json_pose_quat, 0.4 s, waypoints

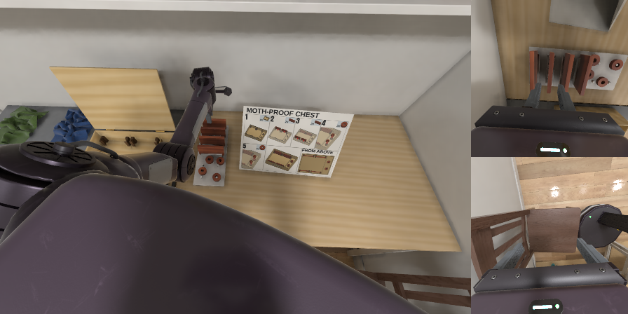R 30 -610 982, 0 0 -100, -42 91 0, 110. L 574 400 958, 0 0 -100, -91 -41 0, 33. Base. Head 27 61. Camera 113 30 1638, 43 22 -87, 46 -89 0
{"right": {"position": [0.030, -0.610, 0.982], "rotation": [0.000, -0.216, 0.976, 0.000], "gripper": 0.110}, "left": {"position": [0.574, 0.400, 0.958], "rotation": [0.001, 0.841, -0.541, -0.002], "gripper": 0.033}, "base": [0.000, 0.000, 0.000], "head": [0.479, 1.063]}

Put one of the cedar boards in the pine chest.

{"right": {"position": [0.030, -0.611, 0.982]}, "left": {"position": [0.584, 0.404, 0.957], "rotation": [-0.002, 0.844, -0.537, 0.000]}, "base": [0.000, 0.000, -0.001]}
